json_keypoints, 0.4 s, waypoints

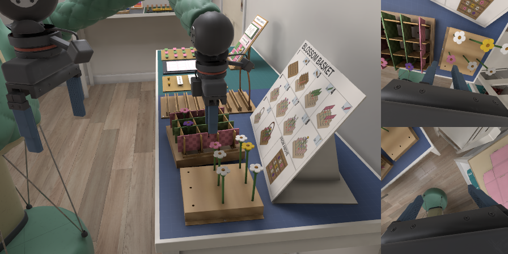R 645 -363 266, 0 0 -100, 0 -100 0, 110. L 846 -98 152, -1 0 -100, 36 -93 -1, 36. Camera 984 -756 516, -24 84 -48, 96 26 -3
{"right": {"points": [645.6, -363.2, 386.3, 645.3, -297.9, 266.5, 645.4, -427.9, 266.2]}, "left": {"points": [846.6, -98.2, 272.2, 855.9, -124.0, 152.1, 835.7, -71.3, 152.4]}}

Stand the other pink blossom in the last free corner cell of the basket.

{"right": {"points": [645.5, -362.3, 386.4, 645.3, -297.0, 266.5, 645.3, -427.0, 266.2]}, "left": {"points": [855.2, -110.3, 249.9, 865.0, -136.2, 129.8, 845.4, -83.3, 130.1]}}
